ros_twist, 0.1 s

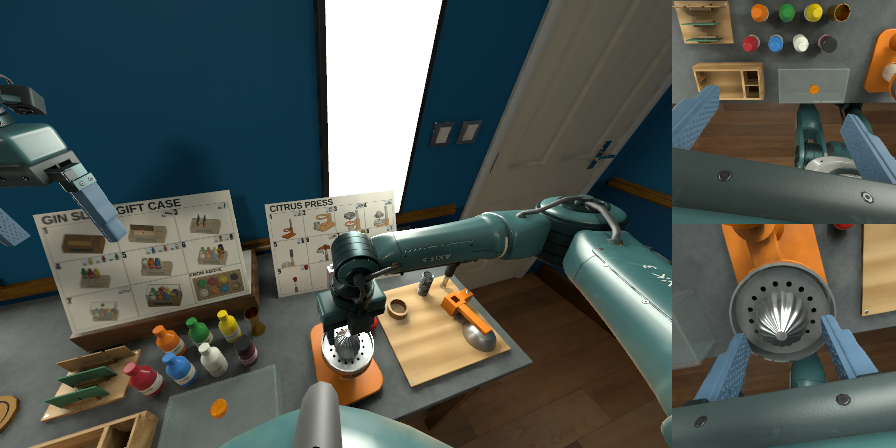R 341 -43 177, 1 0 -100, 26 -97 0, 65. L 349 320 443, 1 0 -100, 0 -100 0, 110. Base. Camera 116 -5 618, 80 -5 -60, -6 -100 0

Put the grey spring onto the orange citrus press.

right_twist: {linear: {x: 0.054, y: -0.070, z: 0.094}, angular: {x: 0.01, y: -0.01, z: -0.37}}
right_gripper: {position: 0.052}
left_twist: {linear: {x: 0.000, y: 0.000, z: 0.000}, angular: {x: 0.00, y: 0.00, z: 0.00}}
left_gripper: {position: 0.110}
cmd_vel: {linear: {x: 0.000, y: 0.000}, angular: {z: 0.00}}
